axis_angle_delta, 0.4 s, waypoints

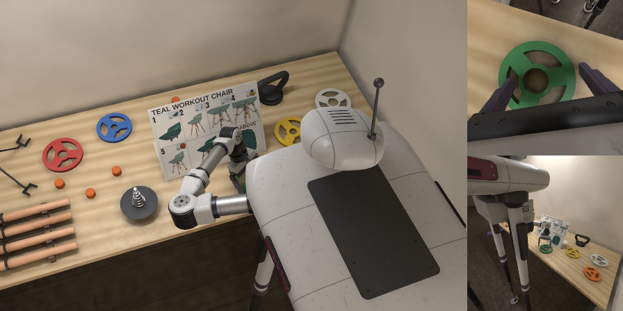R 503 50 757, -40 -24 -89, -50 86 0, 110. Base. Camera -341 461 2395, 50 -20 -84, -34 -94 2

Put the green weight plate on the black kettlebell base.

position: 0.0 0.0 -2.3; rotation: 0.50 -0.52 0.69 0.1
base: 0.0 0.0 0.0
